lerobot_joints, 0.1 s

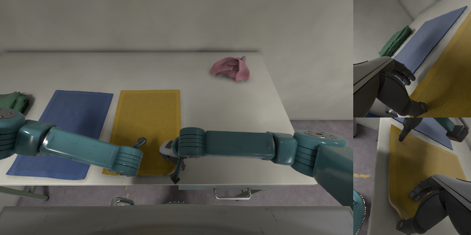R joints 47 20 -88 107 30 -73 39, 302 7 830, -17 -21 -96, 62 73 -27, 55, tips 15 12 125, 21 82 126, 4 82 125. L joints 62 32 -117 114 36 -113 170, 308 253 827, 6 16 -99, -32 -93 -17, 54, tips 15 -13 125, 21 -82 126, 4 -82 125. Torso joints 382. Base. Head 0 57. Camera 114 0 1425, 54 0 -84, 0 -100 0
{"right_j1.pos": 47.5, "right_j2.pos": 19.7, "right_j3.pos": -88.0, "right_j4.pos": 107.5, "right_j5.pos": 30.5, "right_j6.pos": -73.0, "right_j7.pos": 39.3, "right_grip.pos": 58, "right_thumb_x.pos": 15.1, "right_thumb_y.pos": 11.6, "right_thumb_z.pos": 124.7, "right_index_x.pos": 21.5, "right_index_y.pos": 81.9, "right_index_z.pos": 125.6, "right_middle_x.pos": 4.1, "right_middle_y.pos": 82.2, "right_middle_z.pos": 125.5, "left_j1.pos": 62.5, "left_j2.pos": 31.6, "left_j3.pos": -116.5, "left_j4.pos": 114.0, "left_j5.pos": 36.0, "left_j6.pos": -113.4, "left_j7.pos": 170.2, "left_grip.pos": 56, "left_thumb_x.pos": 15.0, "left_thumb_y.pos": -12.6, "left_thumb_z.pos": 124.7, "left_index_x.pos": 21.0, "left_index_y.pos": -81.6, "left_index_z.pos": 125.5, "left_middle_x.pos": 3.8, "left_middle_y.pos": -81.5, "left_middle_z.pos": 125.4, "t1.pos": 382.1, "forward.pos": 0.0, "left.pos": 0.0, "turn_left.pos": 0.0, "pan.pos": 0.0, "tilt.pos": 57.2}

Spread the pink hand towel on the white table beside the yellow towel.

{"right_j1.pos": 46.5, "right_j2.pos": 20.7, "right_j3.pos": -89.0, "right_j4.pos": 110.5, "right_j5.pos": 30.1, "right_j6.pos": -74.5, "right_j7.pos": 39.5, "right_grip.pos": 58, "right_thumb_x.pos": 15.2, "right_thumb_y.pos": 11.3, "right_thumb_z.pos": 124.7, "right_index_x.pos": 21.4, "right_index_y.pos": 82.1, "right_index_z.pos": 125.7, "right_middle_x.pos": 4.1, "right_middle_y.pos": 82.3, "right_middle_z.pos": 125.5, "left_j1.pos": 61.8, "left_j2.pos": 34.9, "left_j3.pos": -119.0, "left_j4.pos": 118.2, "left_j5.pos": 32.8, "left_j6.pos": -113.5, "left_j7.pos": 171.0, "left_grip.pos": 55, "left_thumb_x.pos": 15.0, "left_thumb_y.pos": -12.8, "left_thumb_z.pos": 124.7, "left_index_x.pos": 21.0, "left_index_y.pos": -80.7, "left_index_z.pos": 125.5, "left_middle_x.pos": 3.7, "left_middle_y.pos": -81.3, "left_middle_z.pos": 125.4, "t1.pos": 382.1, "forward.pos": 0.0, "left.pos": -0.2, "turn_left.pos": 0.0, "pan.pos": 0.0, "tilt.pos": 57.2}
